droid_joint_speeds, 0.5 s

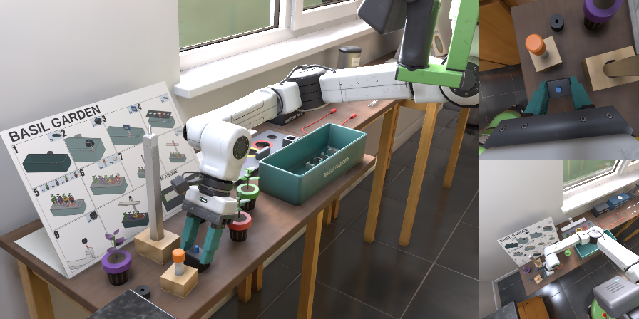R joints 22 74 -94 93 -105 62 -3, 772 313 34, 11 41 -91, 96 -26 -1, 43. Torso joints 348. Base. Camera 423 976 604, 33 -83 -44, -93 -38 2

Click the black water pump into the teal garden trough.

[0.04, 0.21, 0.16, 0.20, 0.10, 0.18, 0.32, 0.67, 0.000, 0.000, 0.000, 0.000]
